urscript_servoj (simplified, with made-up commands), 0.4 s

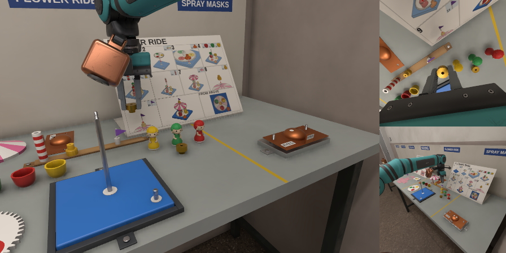R joints -12 28 67 0 84 -152, 917 178 112, 1 0 -100, -29 -96 -1, 25. Camera 347 283 263, 85 -39 -36, -43 -90 -3
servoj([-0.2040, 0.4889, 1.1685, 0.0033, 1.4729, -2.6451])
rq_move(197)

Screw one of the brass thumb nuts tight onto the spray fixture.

servoj([-0.0702, 0.3233, 1.4204, -0.0041, 1.3913, -2.7470])
rq_move(255)
